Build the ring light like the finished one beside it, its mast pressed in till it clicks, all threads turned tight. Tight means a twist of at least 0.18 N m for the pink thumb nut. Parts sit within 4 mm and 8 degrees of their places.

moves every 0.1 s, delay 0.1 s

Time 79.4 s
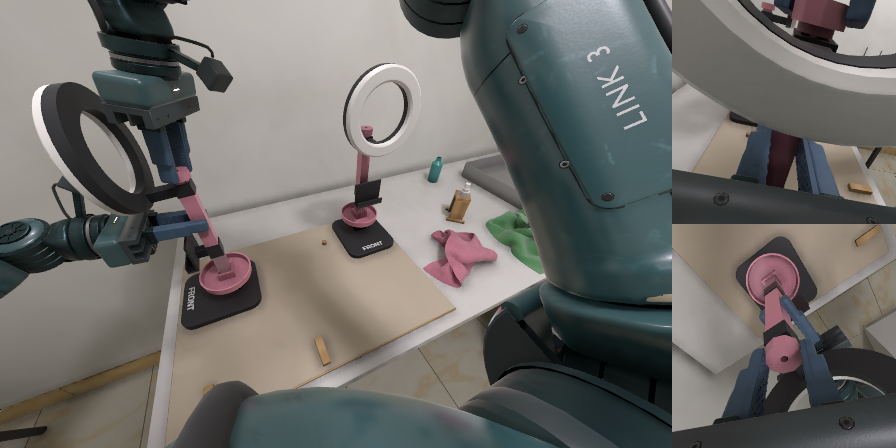C541 R444541325484599494516497401035e524488303 L446563326591511541541500409021e379566231 E476540

R500500499508443504500 L500500500
R499500500508443504500
R500500500509442504500
R500500500509442505500
R500500500509442505500e502508507
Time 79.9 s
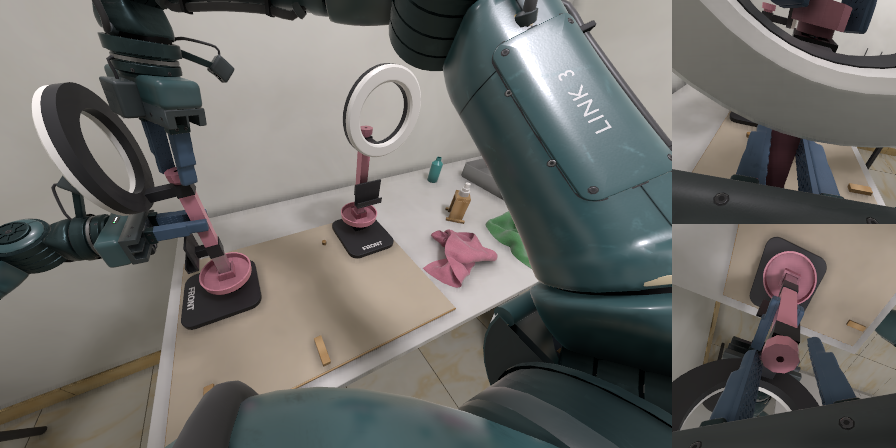C541 R444541324484598493594513468042e525495309 L446563326591511541541500409021e379566231 E476540

R500500500509442505500
R500500500510442505500
R501500500510442505500
R500500500510442504500
R500500500509442504500
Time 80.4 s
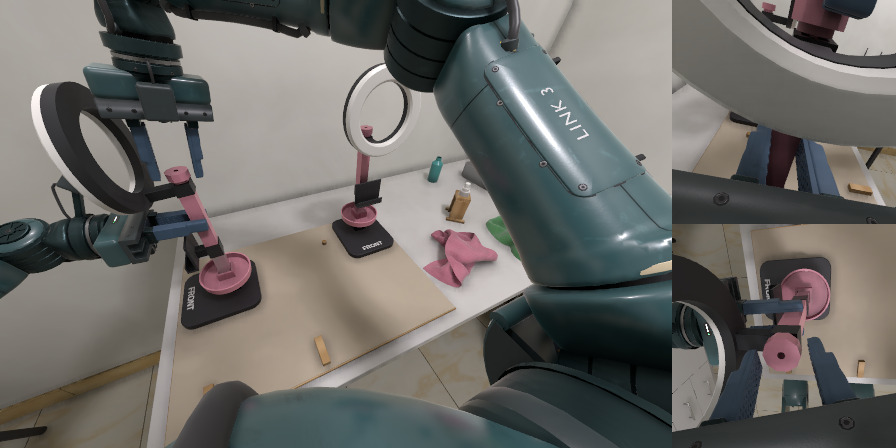C541 R445541324484599493570516570042e526499313 L446563326591511541541500409021e379566230 E476540

R500500500509442505500
R500500500509442505500e500507505
R500500500509442505500
R500500500510442505500
R500500500510442505500
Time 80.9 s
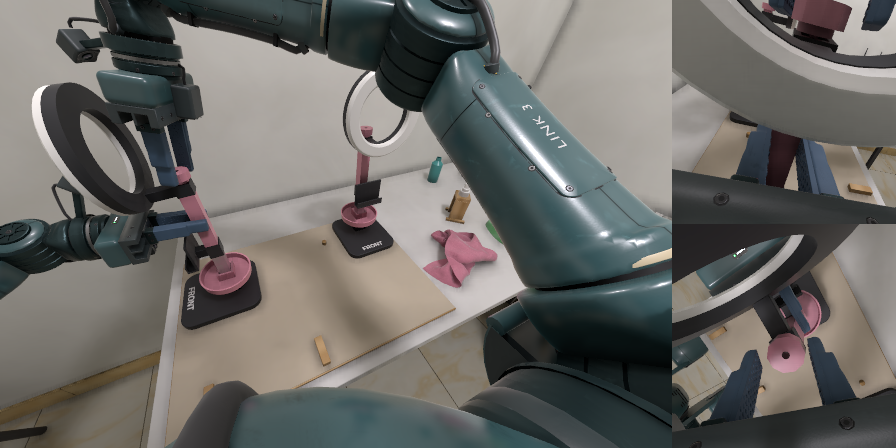C541 R445541324484598493470502595042e526504317 L446563326591511541541500409021e379566231 E476540

R500500500509442504500
R500500500509442504500
R500501500508450504483e499504502
R500500500502490501500
R500500500495533498500
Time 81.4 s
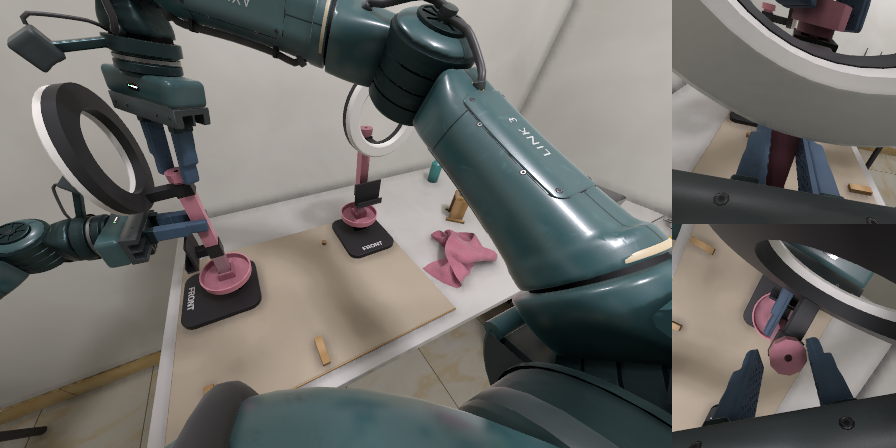C541 R444541325484598493411488545032e525507318 L446563325591511541541500409021e379566231 E476540

R501500499491554495500
R502501499490559495500
R501501498490560495500
R502501498489560494494
R501502498489559494500e500490493
